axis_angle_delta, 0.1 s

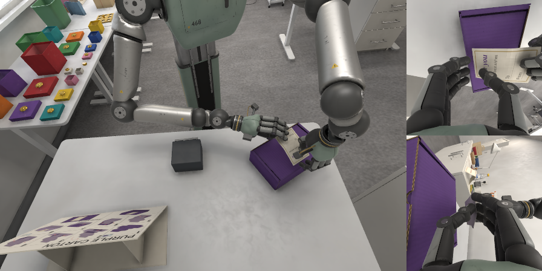R 534 83 964, 64 76 -8, 13 0 99, 0, tips 0 -6 144, 23 4 145, 0 8 147, -23 7 146. L 638 103 949, -18 1 -98, -98 4 18, 16, tips 0 18 145, 23 -16 147, 0 -16 146, -23 -16 146. Base. Camera 836 -272 1566, -57 13 -81, 37 92 -11

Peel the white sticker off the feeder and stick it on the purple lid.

right position: -0.2 -0.1 0.1; rotation: -0.24 0.94 0.23 0.1; thumb: 0.0 0.6 -0.3; index: 0.0 0.0 0.0; middle: 0.0 -1.0 -0.5; ring: 0.0 -0.3 -0.1
left position: -0.1 -0.1 0.1; rotation: 0.90 -0.43 0.04 0.1; gripper: 1.6; thumb: 0.0 -0.1 0.0; index: 0.0 0.0 0.0; middle: 0.0 0.0 0.0; ring: 0.0 0.0 0.0
base: 0.0 0.0 0.0
